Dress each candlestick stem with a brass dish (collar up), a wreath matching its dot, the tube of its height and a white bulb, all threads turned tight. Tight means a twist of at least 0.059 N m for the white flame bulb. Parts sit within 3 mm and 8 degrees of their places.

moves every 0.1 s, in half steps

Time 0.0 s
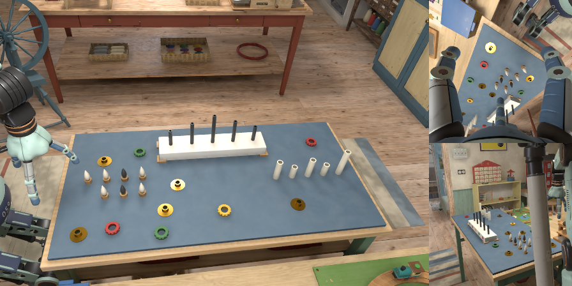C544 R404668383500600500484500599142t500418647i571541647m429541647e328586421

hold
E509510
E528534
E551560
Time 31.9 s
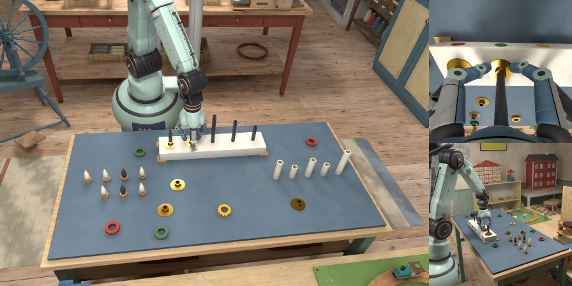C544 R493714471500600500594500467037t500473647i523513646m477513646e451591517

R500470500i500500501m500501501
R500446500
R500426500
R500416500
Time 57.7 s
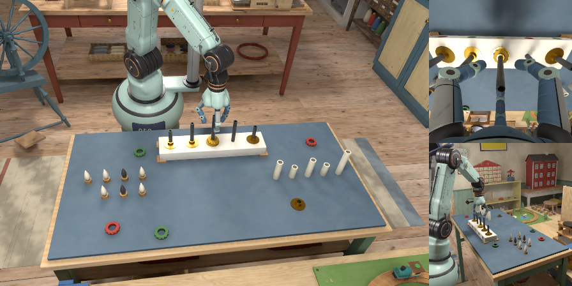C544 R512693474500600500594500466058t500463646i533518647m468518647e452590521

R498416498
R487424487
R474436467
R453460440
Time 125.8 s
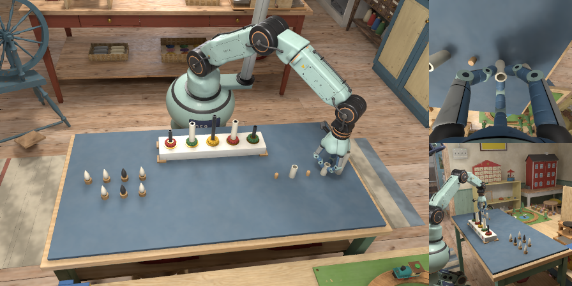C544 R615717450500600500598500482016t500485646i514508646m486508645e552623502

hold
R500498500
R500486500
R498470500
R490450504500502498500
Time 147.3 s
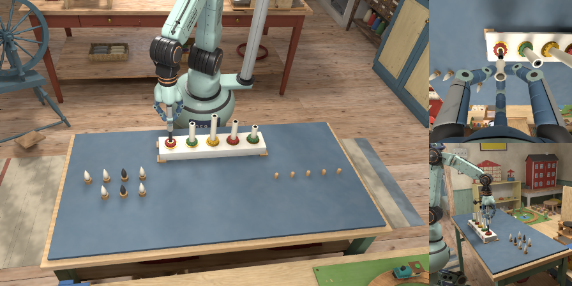C544 R474687466501600500594499465016t500484646i515507646m487508646e504587539

R500502504t500511495i487494494m511491494
R500504508
R498506510
R498508508
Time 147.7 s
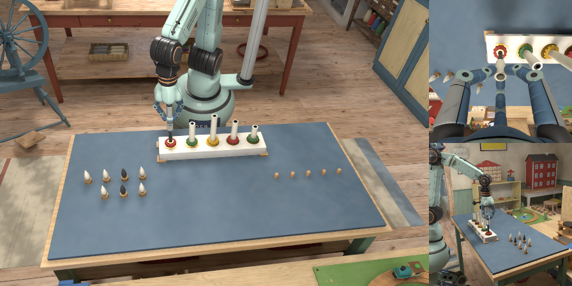C544 R474688468501600500594499465016t500484646i514508646m486508647e504587540

R500508504
R500510502
R500512502
R500510500
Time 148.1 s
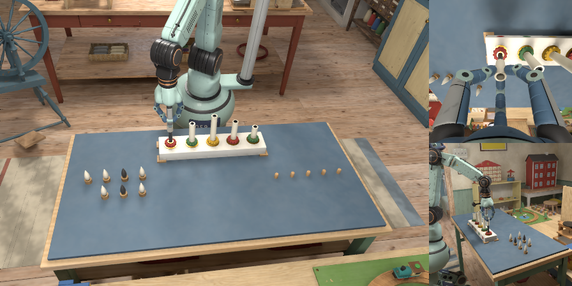C544 R474690468501600500594499465016t500484646i514508646m486508647e504587539

R500510500
R500510500
R500506500
hold
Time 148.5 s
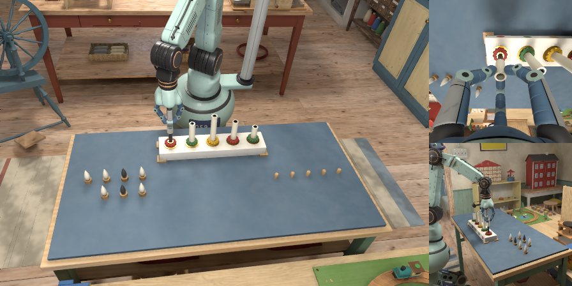C544 R474692468501600500594499465016t500484646i514508646m486508647e504587539

hold
R500516500498500500500
R500532500
R500540502498500500500
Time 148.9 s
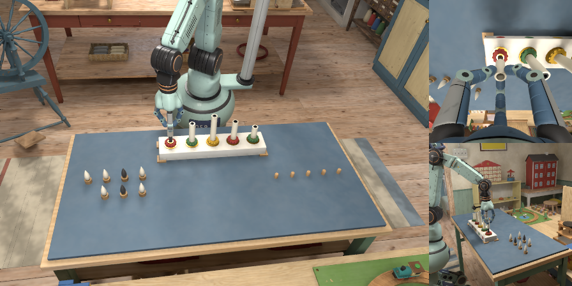C544 R474696468501600499594499465016t500484646i514508646m486508647e503588537

R500542502496500500500
R500534500
R500522500t500508496i491495495m509493495
R500512500t500503499i497498499m503498499
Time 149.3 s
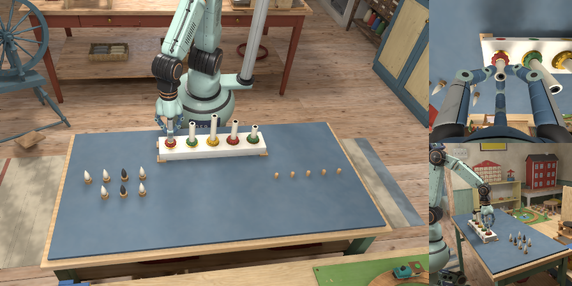C544 R474703468501600497594498465017t500484646i514508646m486508647e502588534

R500504500500498500500t500499500i501501500m499501500
Rt500497500i503502500m497502500
R500500500t500495500i504503500m496502500
Rt500490500i509505500m490505500
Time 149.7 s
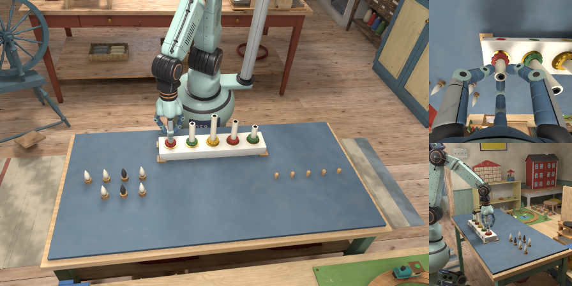C544 R474703468501600497594498466025t500479646i518510646m483510647e502588534

Rt500492500i507504500m493504500
Rt500496500i504503500
hold
R500492500t500502500i498499500m503498499
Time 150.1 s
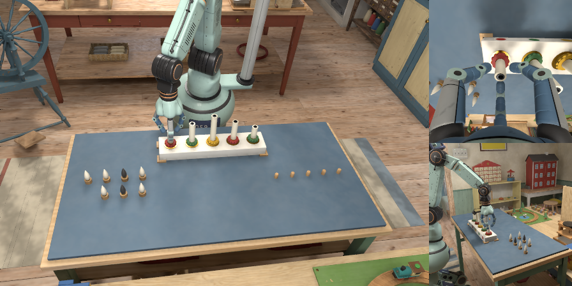C544 R474703468501600497594498466038t500473647i523513646m477514647e502588534

R500470500t500505498i494496498m508496497
R490454494500498500500t500501500i499499500m502499500
R465454479m499501501
R436464460502498500500
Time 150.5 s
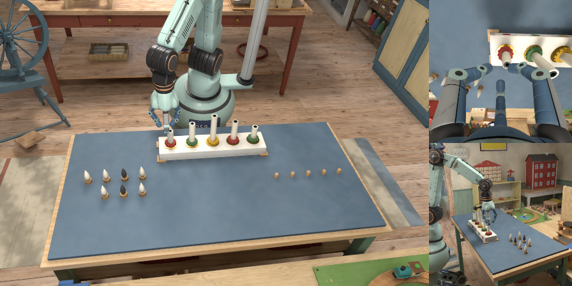C544 R470695466501600497594498467032t500475646i521512646m480512646e503588536

R414480445502498500500
R403496438502496502500m499500500
R397504434
R399510436500498502500
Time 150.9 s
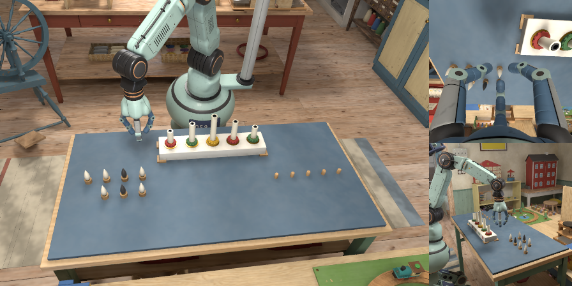C544 R447693451501600499595499469034t500475646i522512646m479512647e492594520

R399516436500498502500
R399520436500496502500
R399522436
R401528438500498502500
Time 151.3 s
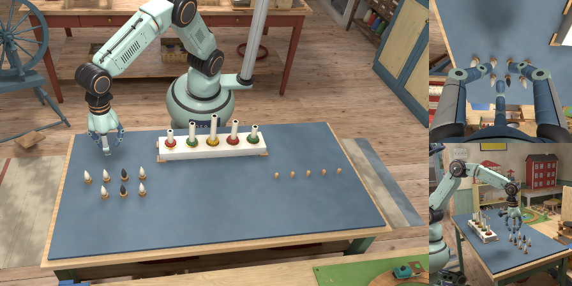C544 R424697438501600500596499471034t500475646i522512646m479512647e477606505

R406536440500496502500
R420542449
R447544466
R475536481
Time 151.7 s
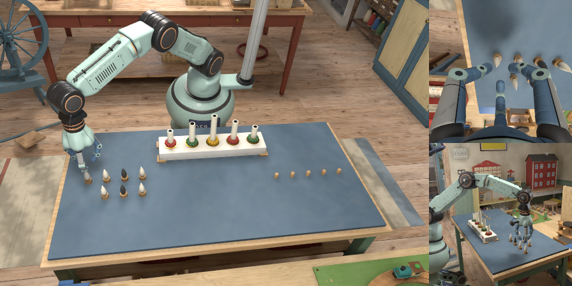C544 R410706428501600501596500473034t500475646i522512646m479512647e463622494

R492516492
hold
hold
hold
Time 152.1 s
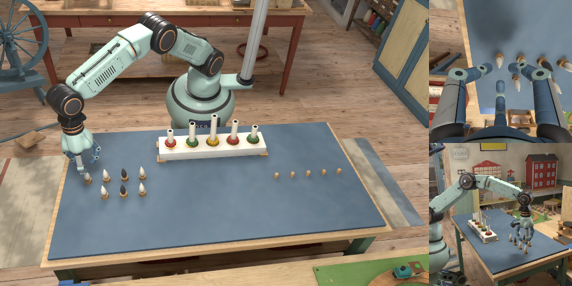C544 R409707428500600500596500473034t500475646i522512646m479512647e463623493

R500522498
R498542498
R496550498
R498548498t500506500i496498500m505497500
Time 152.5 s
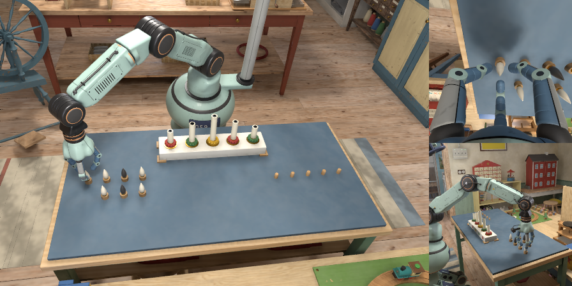C544 R408716428500600500596500473034t500475646i522512646m479512647e461626492

R500536498t500512500i490495500m510494500
R500524500t500512500i490495500m510494500
R500512502t500502499i498499499m503498499
Rt500504498i494496497m507496497
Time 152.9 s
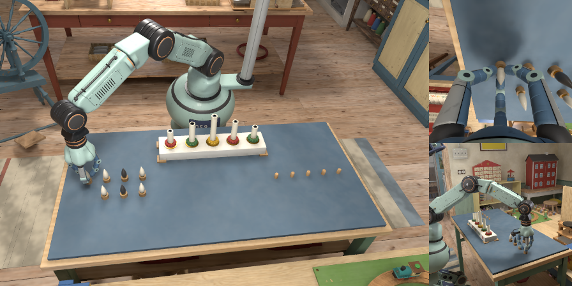C544 R408720428500600500596500473016t500484646i515509646m486508647e461628491

Rt500508496i490494495m511494494
Rt500507497i492495496m508496496
Ri493496497
hold
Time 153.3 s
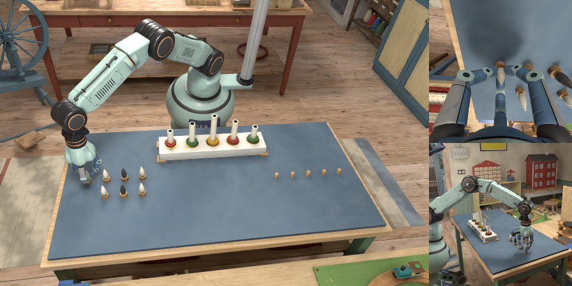C544 R409720428500600500596500473013t500485646i513508646m488507646e461628491

R500498498
R500484498
R502468502
R514446509
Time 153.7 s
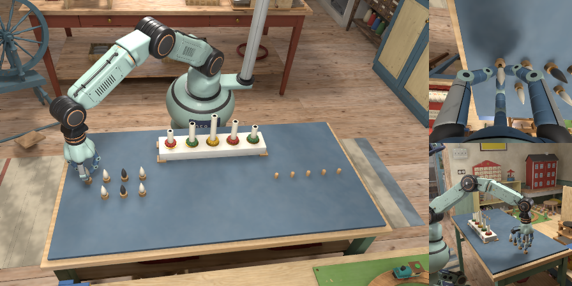C544 R409715428500600500596500473014t500486646i514508646m488507646e461626492

R531430519
R557426534500502498500
R580432547502504498500i492495496m507495496
R592442552502504500500t500507498m508495496
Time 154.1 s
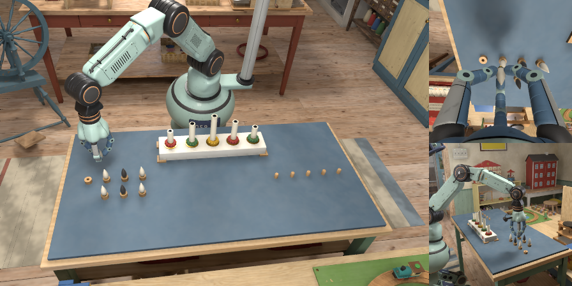C544 R420701434500600500596500471014t500486646i514508646m488507646e471612500

R596450556502504500500t500508497i490494495m509494495
R598460560502504498500t500509496i489494494m510493494
R603466562
R602472560502504498500
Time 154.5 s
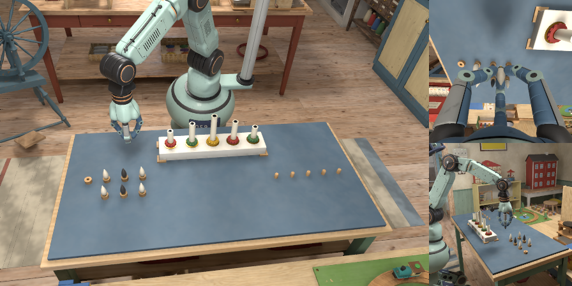C544 R445691449500600500595500468013t500486646i513508646m487507646e488597515

R605476562i490493494
R603482564502504498500
R599490562
R582504553502502498500
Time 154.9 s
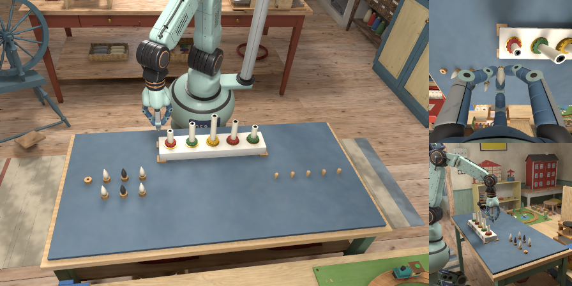C544 R467688463500600500594500466013t500486646i513508646m488507646e501589532

R562516542
R535518525502502498500
R514516511
hold
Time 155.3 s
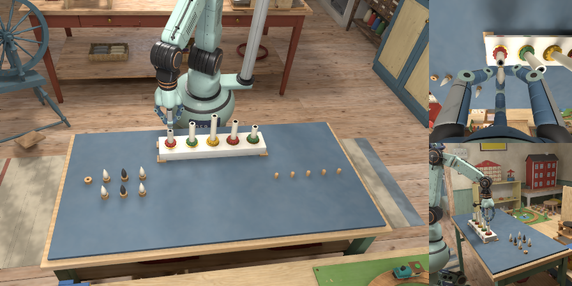C544 R474691468501600501594500465013t500486646i513508646m488507646e504587538

R500504500
hold
R500500500
hold
R498502502
R498506504
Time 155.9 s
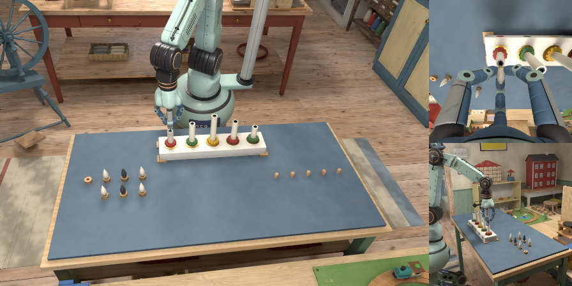C544 R474692468501600501594499465013t500486646i513508646m488507646e503588537

R498508504
R500508504
R500508502
R500510500
